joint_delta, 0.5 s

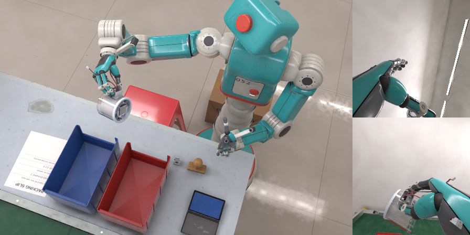R joints 64 67 7 94 84 -72 40, 368 -307 464, 60 64 -49, 79 -36 49, 19, tips 9 15 82, 15 44 83, 5 44 83, -7 28 38, -14 27 34. L joints 22 -1 -38 103 29 37 98, 324 -26 347, -11 -42 90, -92 -29 -25, 63, tips 10 20 74, 14 -81 75, 3 -82 76, -8 -83 73, -19 -80 59. Torso joints 328. Camera 759 -38 1228, -44 -13 -89, -33 94 3

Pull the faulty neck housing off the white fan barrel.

R656373354590577434592485t503523492i499489497m499489495r500500500l501499500 L505503485504532510469500t500501500i499499499m500499499r500499499l500500500
